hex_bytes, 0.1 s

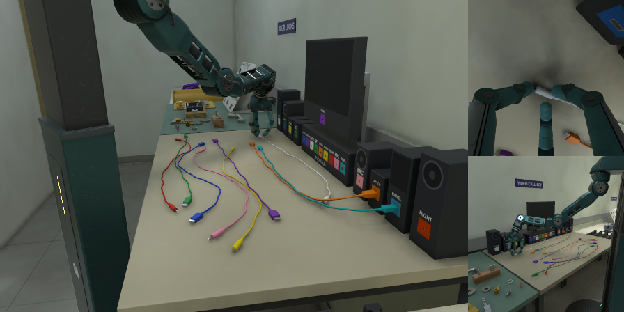R 97 337 1373, 1 100 -3, 27 -3 -96, 27, tips 0 -29 152, 16 9 153, -16 9 152. Base. Camera 1210, -1 30 95, 100 3 0

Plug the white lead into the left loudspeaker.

800800800800800800D1D800800800800800800800800800800800800
